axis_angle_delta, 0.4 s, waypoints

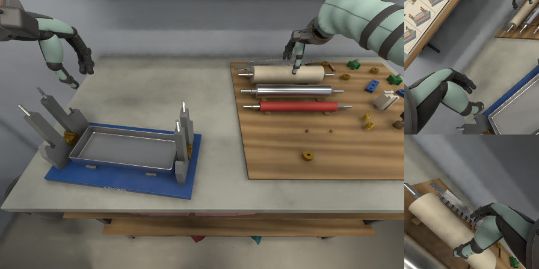R 770 -275 78, 0 0 -100, 100 0 0, 70, tips 12 -2 104, 18 80 105, 3 80 105. L 523 217 201, 0 -1 -100, -99 11 0, 30, tips 12 -18 104, 18 -61 105, 4 -61 105. Base. Head 0 34. Camera 237 0 395, 62 0 -79, 0 -100 0

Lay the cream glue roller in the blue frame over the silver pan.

right position: 0.0 -0.1 -4.1; gripper: 7.0; thumb: 0.0 0.0 0.0; index: 0.0 0.0 0.0; middle: 0.0 0.0 0.0
left position: 0.0 0.0 0.0; gripper: 3.2; thumb: 0.0 0.0 0.0
base: 0.0 0.0 0.0
